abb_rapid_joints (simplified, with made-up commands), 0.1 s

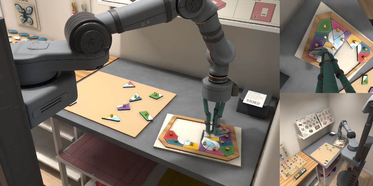R joints 52 -15 68 80 -19 36 54, 492 -404 37, -4 -8 -100, -100 4 4, 19. Torso joints 860. Base. Camera -350 -589 666, 74 45 -50, 52 -85 1
MoveAbsJ [51.7,-15.0,68.5,79.8,-18.6,36.3,53.9], v10, fine, tool0;
g_MoveTo 18.9;
Set_torso [860.5];
Set_base [0.0,0.0,0.0];

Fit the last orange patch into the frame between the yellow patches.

MoveAbsJ [51.8,-15.1,66.8,81.0,-18.6,36.8,53.7], v80, fine, tool0;
